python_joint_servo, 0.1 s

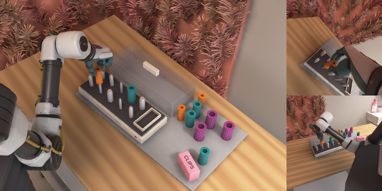R joints 15 3 106 -15 -88 26, 490 -295 983, 0 0 -100, 86 -51 0, 17, tips 15 30 124, 24 62 125, 6 62 125, -10 43 56, -22 41 51. Torso joints 453. Base. Camera -393 -491 1875, 66 3 -75, 5 -100 1
arm.servo_j([0.262, 0.046, 1.845, -0.268, -1.535, 0.460])
arm.gripper.move(0.017)
arm.move_thumb(0.015, 0.030, 0.124)
arm.move_index(0.024, 0.062, 0.125)
arm.move_middle(0.006, 0.062, 0.125)
arm.move_ring(-0.010, 0.043, 0.056)
arm.move_little(-0.022, 0.041, 0.051)
torso.move(0.453)
base.move(0.000, 0.000, 0.000)

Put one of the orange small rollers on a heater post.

arm.servo_j([0.245, 0.045, 1.824, -0.270, -1.498, 0.471])
arm.gripper.move(0.002)
arm.move_thumb(0.017, 0.048, 0.118)
arm.move_index(0.022, 0.053, 0.122)
arm.move_middle(0.006, 0.054, 0.121)
arm.move_little(-0.021, 0.040, 0.052)
